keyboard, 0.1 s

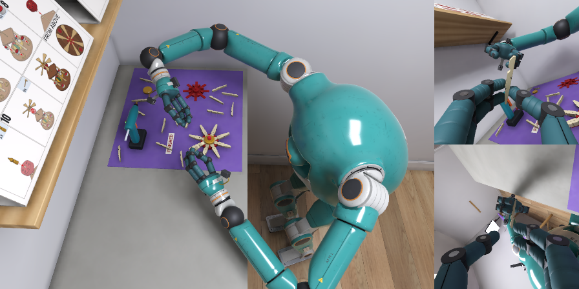R -117 821 660, 44 37 -82, 40 74 54, 20, tips 0 -19 145, 12 18 147, -12 18 146. L -83 887 580, -51 -29 81, 60 55 58, 1, tips 0 10 145, 12 -8 147, -12 -8 147. Base. Camera 1067, -1 82 57, 100 1 0

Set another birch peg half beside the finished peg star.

R> w1 x1 L> d8 f5 w16 k3 e1 l8 x1
